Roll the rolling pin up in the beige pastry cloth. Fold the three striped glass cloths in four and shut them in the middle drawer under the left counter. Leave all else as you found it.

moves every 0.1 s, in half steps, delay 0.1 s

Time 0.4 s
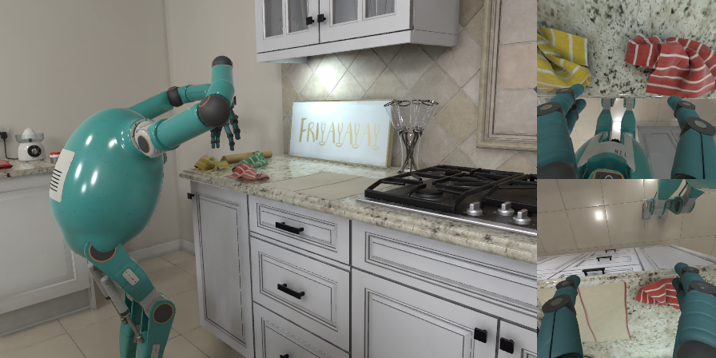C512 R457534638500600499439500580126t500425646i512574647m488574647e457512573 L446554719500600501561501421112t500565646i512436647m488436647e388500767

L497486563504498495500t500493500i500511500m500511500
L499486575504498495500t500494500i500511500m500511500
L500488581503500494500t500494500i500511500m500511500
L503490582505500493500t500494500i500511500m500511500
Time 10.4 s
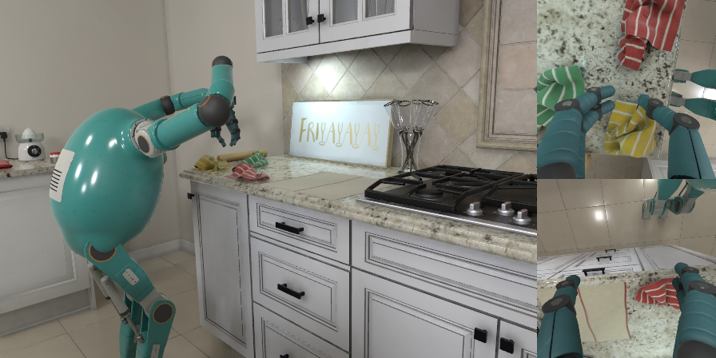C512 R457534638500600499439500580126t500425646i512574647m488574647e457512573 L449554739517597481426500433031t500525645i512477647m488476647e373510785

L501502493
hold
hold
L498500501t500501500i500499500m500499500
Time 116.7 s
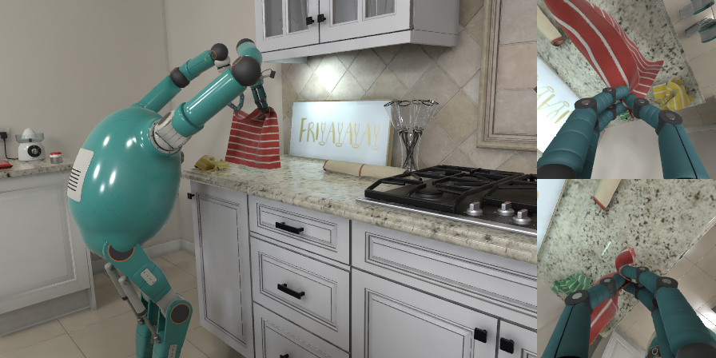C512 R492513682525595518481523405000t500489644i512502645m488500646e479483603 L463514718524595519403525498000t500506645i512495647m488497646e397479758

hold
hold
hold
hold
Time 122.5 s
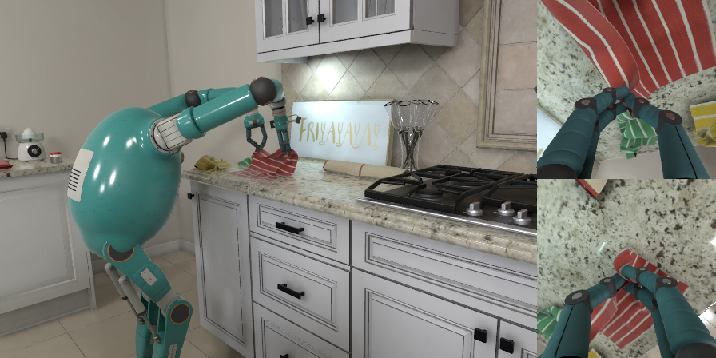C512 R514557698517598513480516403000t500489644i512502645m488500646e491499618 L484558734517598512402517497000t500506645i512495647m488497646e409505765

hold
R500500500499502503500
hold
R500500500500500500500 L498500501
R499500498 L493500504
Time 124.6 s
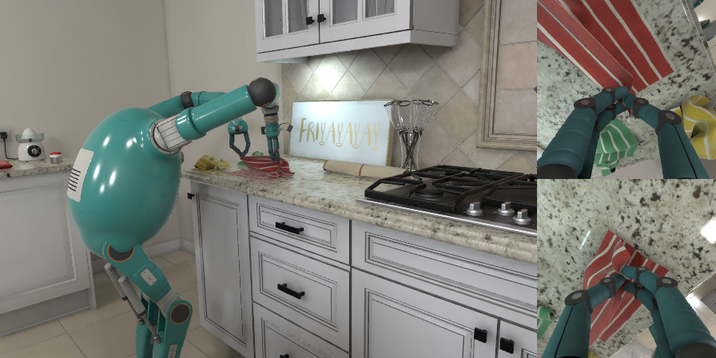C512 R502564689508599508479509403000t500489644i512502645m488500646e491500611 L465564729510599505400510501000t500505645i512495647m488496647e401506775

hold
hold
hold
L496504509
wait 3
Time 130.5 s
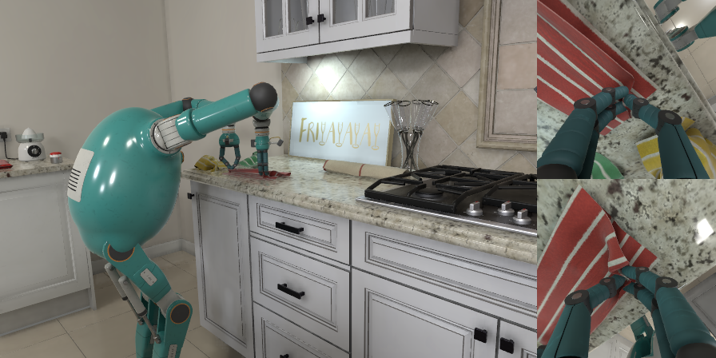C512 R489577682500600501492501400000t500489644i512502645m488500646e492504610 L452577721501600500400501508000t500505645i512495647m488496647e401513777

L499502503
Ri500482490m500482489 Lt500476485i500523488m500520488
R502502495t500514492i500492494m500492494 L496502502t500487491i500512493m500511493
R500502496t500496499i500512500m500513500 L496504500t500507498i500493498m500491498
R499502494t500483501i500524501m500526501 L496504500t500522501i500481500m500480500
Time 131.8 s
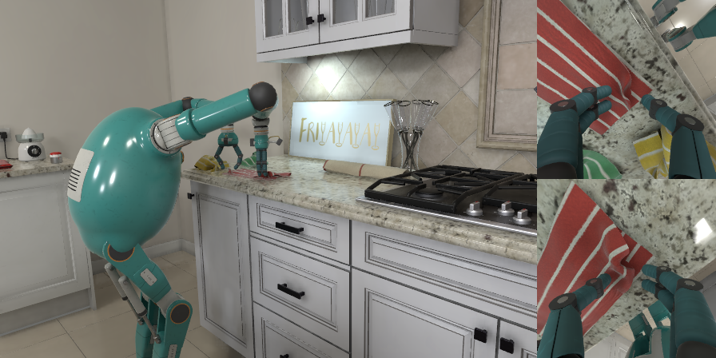C512 R489575681500600500492500400042t500470646i512529647m488529646e491504609 L451576721500600500400500508041t500530645i512472647m488472646e401512777

R500476500e494484497 L498476501
R500484500 L500484500
hold
hold
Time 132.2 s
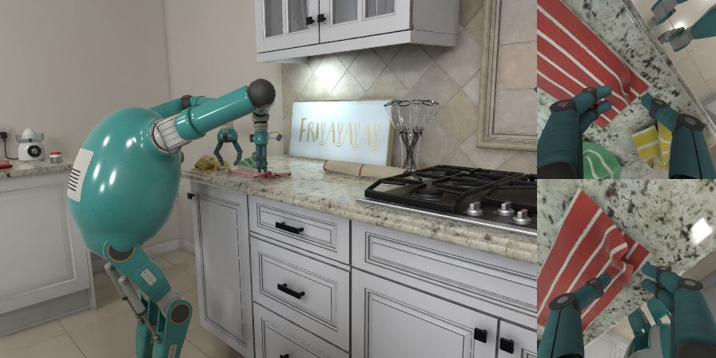C512 R488572680500600500492500400042t500470646i512529647m488529646e490501608 L451572721500600500400500508041t500530645i512472647m488471646e400510777

hold
R499490503500496500500 L496486502500496500500
R500478504500492500500 L492470506500492500500
R498466510500488500500 L484452513500488500500e479468507
R496460514500484500500 L478442518500484500500e471460509
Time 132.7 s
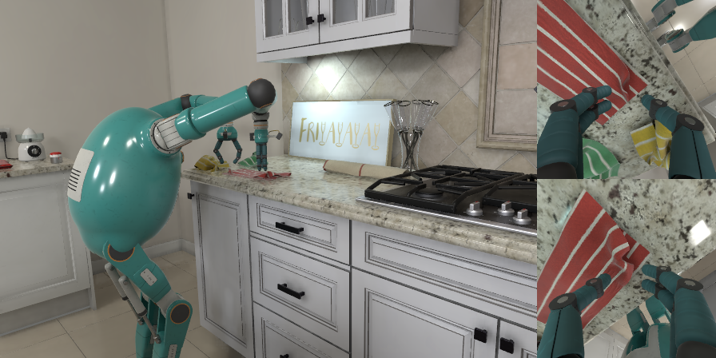C512 R489569681500600500495500400042t500470646i512529647m488529646e490501608 L450569721500600500400500505041t500530645i512472647m488471646e399509777

R493462517500478500500 L473446526498478501500
R489470522500474500500 L472456533498474501500
R484478526498474501500 L467468540501474502500
R483478532500474500500 L463470545500474500500
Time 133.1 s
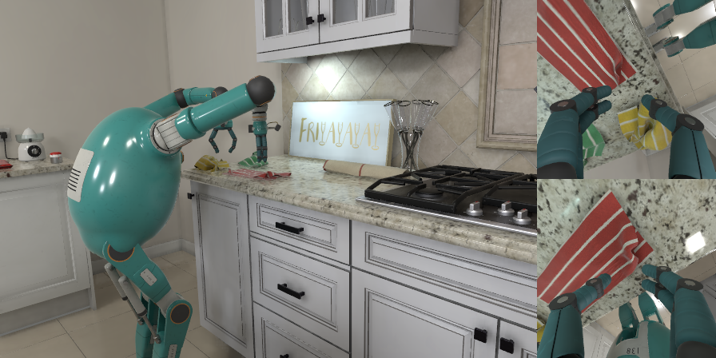C512 R487562684500600500508500400042t500470646i512529647m488529646e490498611 L445559726500600499400500492041t500530645i512472647m488471646e391502781

R479482534500474500500 L456474550500472500500
R473486539500472500500 L452476555501472502500
R470488545500472500500 L450480560501474502500e426488528
R468490546500474500500e496486552 L447484567500474500500
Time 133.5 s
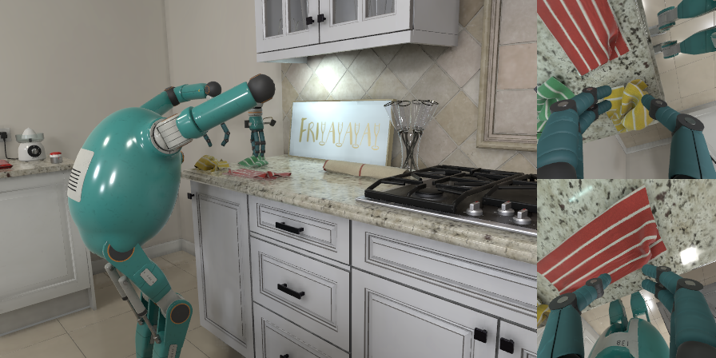C512 R482557692500600500531500405042t500470646i512529647m488529646e490497619 L435552737500600500405500469041t500530645i512472647m488471646e378499787

R464492548500474500500 L443488568500474500500
R464494548500476500500 L445492567501476502500
R471498540501482502500 L458498554499482503500
R480500526501488502500 L472498537498488501500
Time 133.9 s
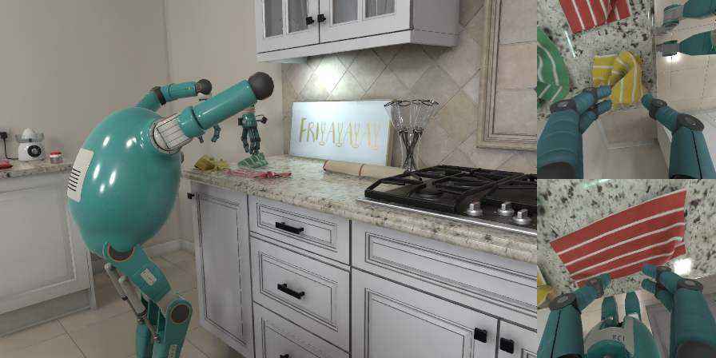C512 R475555702501600500548499413042t500470646i512529647m488529646e490495631 L424549752500600500412500452041t500530645i512472647m488471646e360499793

R490500512 L487500518500494500500
R496500502500498500500 L496500505
hold
hold
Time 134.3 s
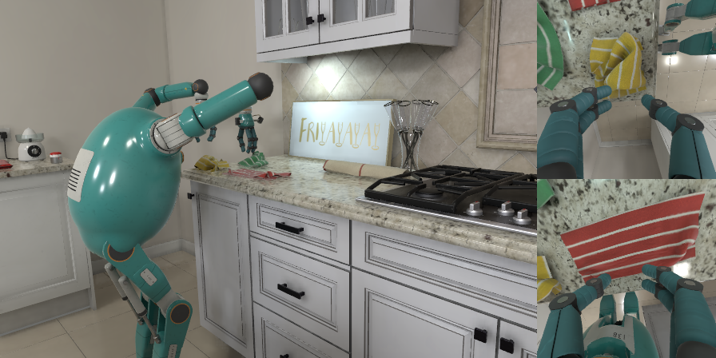C512 R472555706500600500553500415042t500470646i512529647m488529646e489495635 L420549757500600499415500447041t500530645i512472647m488471646e354500794

R497500506500498500500t500496500i500504500m500504500
R492502515
R484506525500496500500
R477510533500492500500
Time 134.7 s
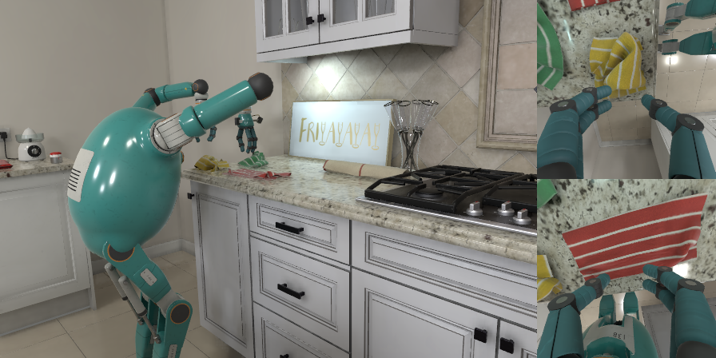C512 R472556707500600500554500416047t500467646i512531647m488531646e489495636 L420549757500600500415500447041t500530645i512472647m488471646e354500794

R475514538500490500500
R474516541499492498500
R475520538499492498500e486498546
R475522534500490500500e487502543
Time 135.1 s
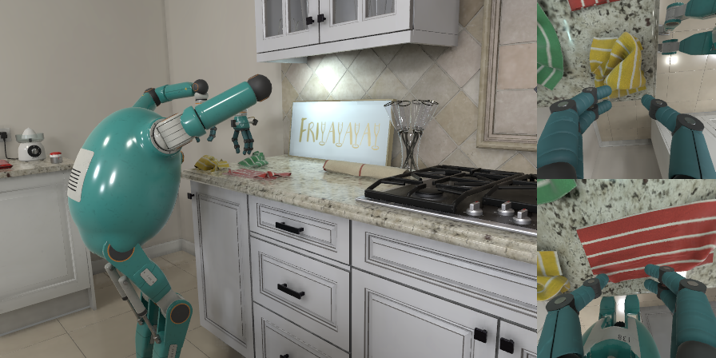C512 R466558716501600499559499420049t500466646i512533647m488533646e488496646 L420549757500600500415500447041t500530645i512472647m488471646e354500794

R477522533500490500500
R479526529500490500500
R482528525500490500500
R484530522500490500500
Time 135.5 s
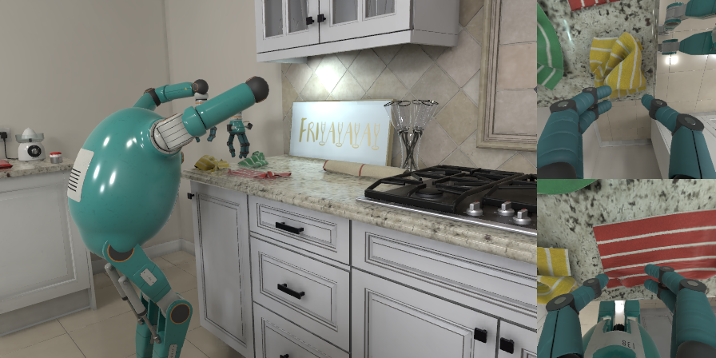C512 R462563723501600498565498424049t500466646i512533647m488533646e485497655 L420549757500600500415500447041t500530645i512472647m488471646e354500794

R487530518499490498500
R488530515499490498500
R490534512
R493538508
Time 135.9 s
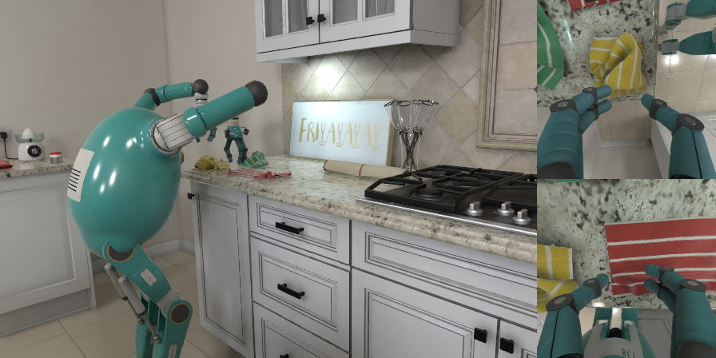C512 R459570727502600498571497429049t500466646i512533647m488533646e484501661 L420549757500600500415500447041t500530645i512472647m488471646e354500794

R494538506
R494534506
R496526502
R498518501
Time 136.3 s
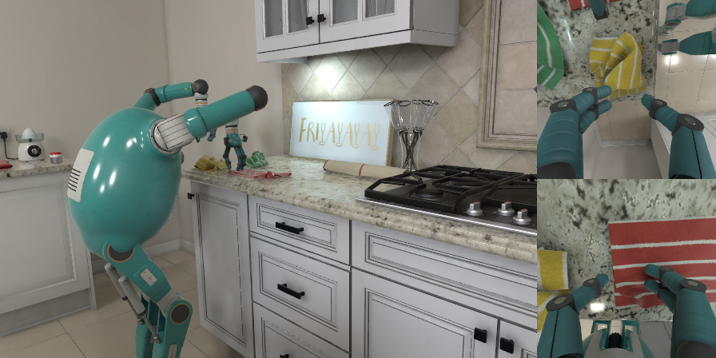C512 R457578729502600497571496430049t500466646i512533647m488533646e484505664 L420549757500600500415500447041t500530645i512472647m488471646e354500794

R500510500
R502510499500500500500
hold
hold
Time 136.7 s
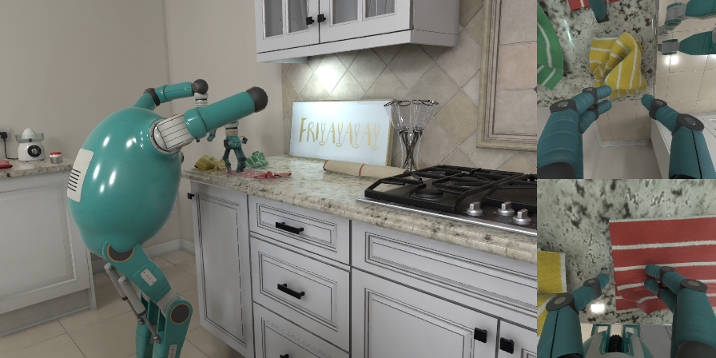C512 R457579729502600498571497430049t500467645i512533647m488533646e484506664 L420549757500600500415500447041t500530645i512472647m488471646e354500794

R503508496t500505500i500495500m500495500
R504508495
R506508494t500505500i500495500
R508510494t500505500i500495500m500495500
R508510494t500505500i500495500m500495500
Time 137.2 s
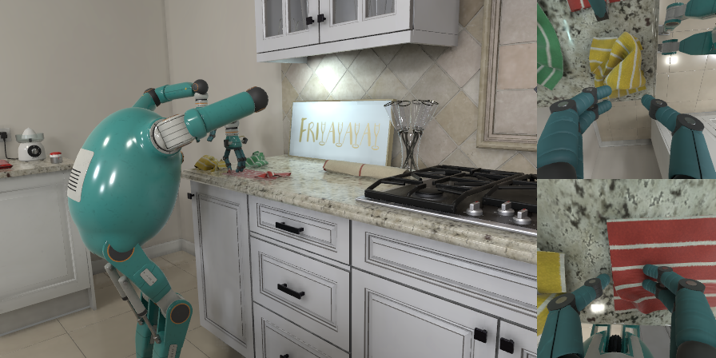C512 R457579729502600499571497430044t500468646i512530647m488529646e485506663 L420549757500600500415500447041t500530645i512472647m488471646e354500794

R507510492i500495500m500495500
R507510492t500505500i500495500m500496500
R507510492t500505500i500495500m500496500
R507510492t500506500i500495500m500496500
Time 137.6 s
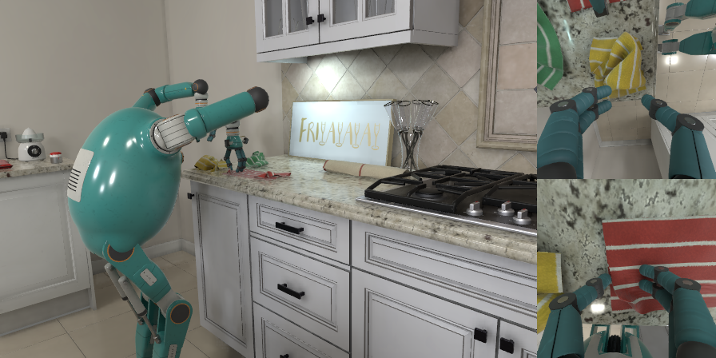C512 R458579728502600499571498430038t500470646i512525646m488524646e485506662 L420549757500600500415500447041t500530645i512472647m488471646e354500794

R507510492i500495500m500496500
R509510491t500506499i500495500m500496500
R509510491t500506499i500495500m500496500
R509510491t500506499i500495500m500496500
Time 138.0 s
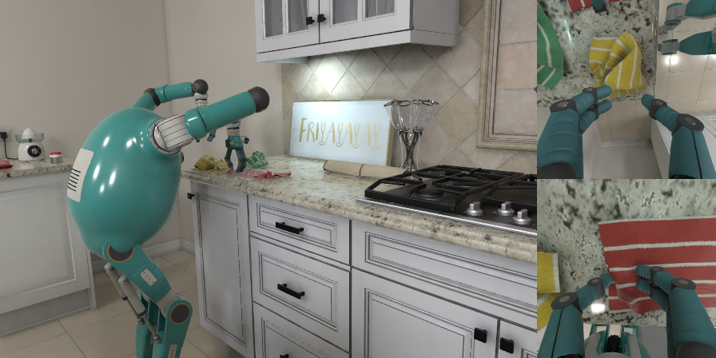C512 R459579727502600499571498430031t500472646i512520646m488520646e486506661 L420549757500600500415500447041t500530645i512472647m488471646e354500794

R507508492m500496501
R507508492t500505500i500496501m500497501
R508508494t500505500i500496500m500496500
R508508494t500505500i500496500m500496500
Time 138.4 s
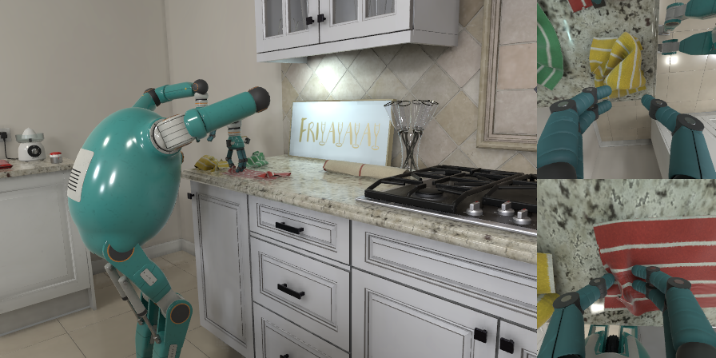C512 R460579726502600499571498430022t500476645i512515646m488514646e486506660 L420549757500600500415500447041t500530645i512472647m488471646e354500794

R508510494t500505500i500496500m500496500
Rt500505500i500496501m500496501
Rt500506500i500496501m500496501
R504510495i500495500m500496500
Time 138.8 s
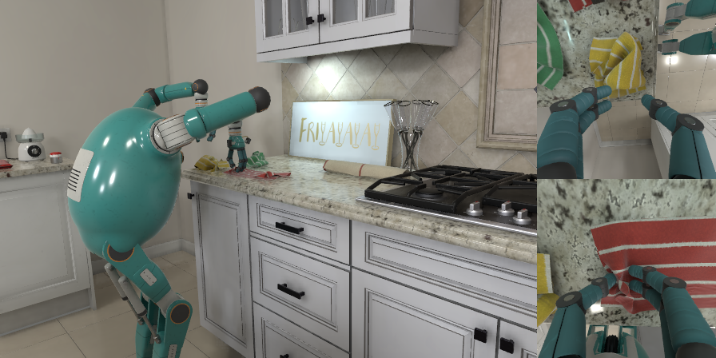C512 R461579725502600499571498430015t500478646i512511647m488510646e487506659 L420549757500600500415500447041t500530645i512472647m488471646e354500794

Rt500506500i500495500m500495500
Rt500506500i500495500m500495500
Ri500495500
R503510496t500507499i500495500m500495500
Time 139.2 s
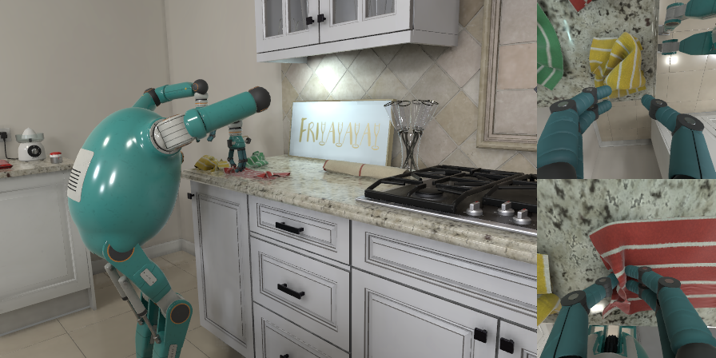C512 R461579725502600499571498430005t500483646i512505647m488505647e487506659 L420549757500600500415500447041t500530645i512472647m488471646e354500794

Rt500507499
Rt500507499
Rt500507497i500496498m500496498
R503510496t500518492i500487494m500488494
R504502495t500527485i500480489m500480489
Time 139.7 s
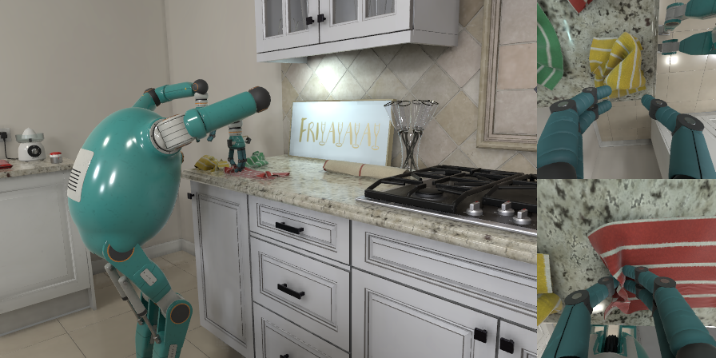C512 R461579725502600499571498430000t500485647i512502647m488503647e487506659 L420549757500600500415500447041t500530645i512472647m488471646e354500794

R506490494t500529484i500479488m500479488
R506476494500500500500
R506466494501500502500e499478485
R506460494501500502500
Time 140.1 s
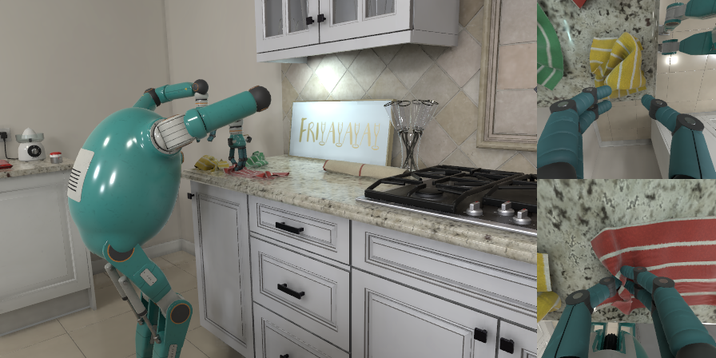C512 R462577724502600498571497430000t500488645i512500646m488500646e487505658 L420549757500600500415500447041t500530645i512472647m488471646e354500794

R506460494
R506462494501500502500
R506462494
R506470494
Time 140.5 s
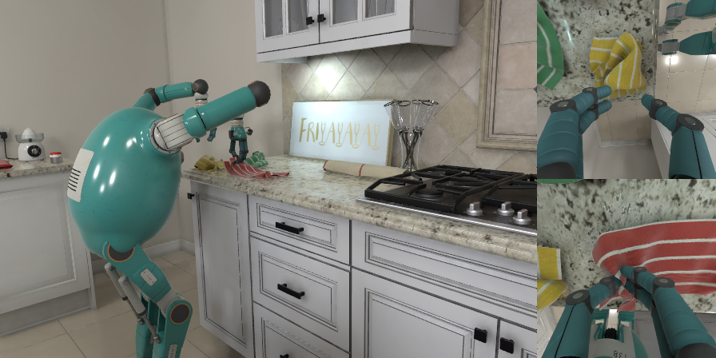C512 R463568723501600499571499430000t500488645i512500646m488500646e487500654 L420549757500600500415500447041t500530645i512472647m488471646e354500794

R504478498
R502488499
hold
hold
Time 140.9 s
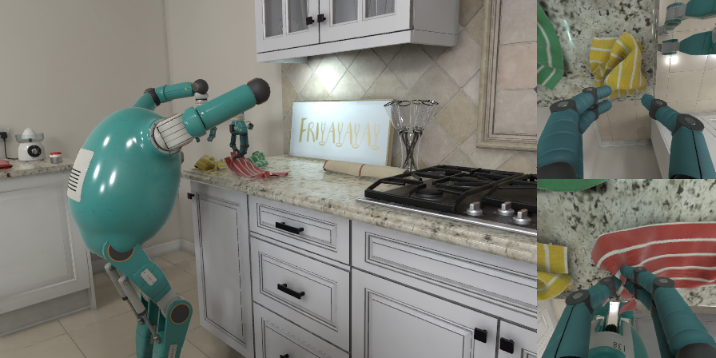C512 R464563722500600500571499430000t500488645i512500646m488500646e486498653 L420549757500600500415500447041t500530645i512472647m488471646e354500794

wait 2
R502496499
R504488495503502501500
R510478493
R512470489502500499500
